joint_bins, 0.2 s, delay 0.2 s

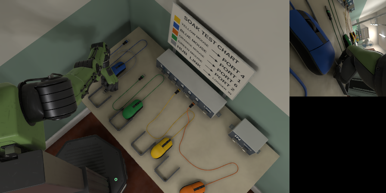R joints 31 11 21 -100 119, 329 -273 0, -35 43 -83, -77 -63 0, 1, tips 18 36 106, 19 60 106, 6 43 69, -10 40 61. Torso joints 890. Base. Camera -252 -358 1376, 34 -7 -94, -22 -98 -1

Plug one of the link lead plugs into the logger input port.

129 128 126 129 128 0 128 128 128 128 127 127 128 128 126 128 129 127 128 128 128 128
